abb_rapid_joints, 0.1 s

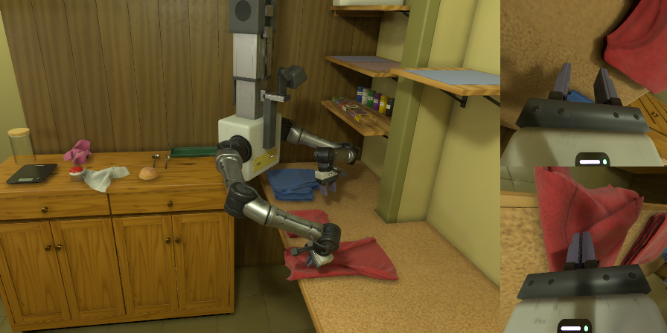R joints 86 51 -103 74 112 -91 -41, 529 -372 38, -40 21 -89, -79 42 45, 3. L joints 71 25 -73 126 68 -108 66, 404 52 124, 21 1 -98, -44 -89 -10, 40. Torso joints 411. Base. Camera 955 -1431 891, -51 77 -39, 83 56 2
T_ROB_R: MoveAbsJ [85.7,50.8,-102.7,74.4,112.4,-91.3,-41.0], vmax, fine, tool0;
T_ROB_R: g_MoveTo 2.5;
T_ROB_L: MoveAbsJ [71.3,25.0,-73.2,126.0,68.3,-108.2,66.3], vmax, fine, tool0;
T_ROB_L: g_MoveTo 40.4;
Set_torso [411.0];
Set_base [0.0,0.0,0.0];

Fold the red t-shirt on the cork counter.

T_ROB_R: MoveAbsJ [85.6,50.9,-102.5,74.2,112.7,-91.2,-41.0], vmax, fine, tool0;
T_ROB_R: g_MoveTo 12.5;
